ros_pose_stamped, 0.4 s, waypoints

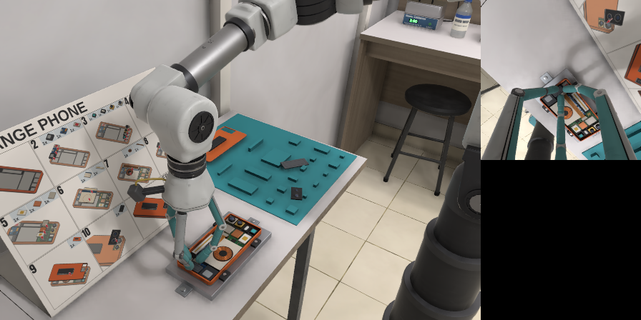R 402 266 37, 0 0 -100, 32 -95 0, 11, tips 0 -12 199, 10 6 199, -11 6 199. Base. Camera 50 680 626, 43 -70 -56, -84 -54 3
pose: {position: {x: 0.4023, y: 0.2658, z: 0.0371}, orientation: {x: -0.987, y: -0.163, z: 0.001, w: 0.001}}
gripper: {position: 0.0111}
thumb: {thumb_x: 0.0000, thumb_y: -0.0121, thumb_z: 0.1990}
index: {index_x: 0.0101, index_y: 0.0057, index_z: 0.1993}
middle: {middle_x: -0.0106, middle_y: 0.0062, middle_z: 0.1992}
base: {forward: 0.0000, left: 0.0000, turn_left: 0.000}

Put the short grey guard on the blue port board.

pose: {position: {x: 0.4024, y: 0.2662, z: 0.0433}, orientation: {x: -0.987, y: -0.163, z: 0.001, w: 0.000}}
gripper: {position: 0.0168}
thumb: {thumb_x: 0.0000, thumb_y: -0.0163, thumb_z: 0.2000}
index: {index_x: 0.0124, index_y: 0.0070, index_z: 0.1998}
middle: {middle_x: -0.0127, middle_y: 0.0068, middle_z: 0.1998}
